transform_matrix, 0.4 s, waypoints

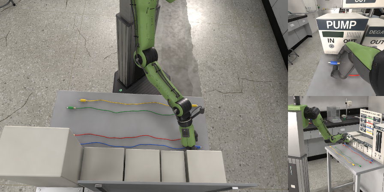R 643 -316 16, 46 32 -83, 58 -82 1, 14, tips 17 27 106, 17 68 108, 6 43 74, -10 40 66. Base. Camera 601 -743 1008, -28 37 -88, 69 72 9
matrix: 0.678 0.576 0.457 0.643 0.481 -0.817 0.317 -0.316 0.556 0.005 -0.831 0.016; gripper: 0.014; thumb: 0.017 0.027 0.106; index: 0.017 0.068 0.108; middle: 0.006 0.043 0.074; ring: -0.010 0.040 0.066
base: 0.000 0.000 0.000

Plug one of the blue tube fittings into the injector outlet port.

matrix: 0.673 0.587 0.450 0.649 0.489 -0.810 0.325 -0.312 0.555 0.001 -0.832 0.004
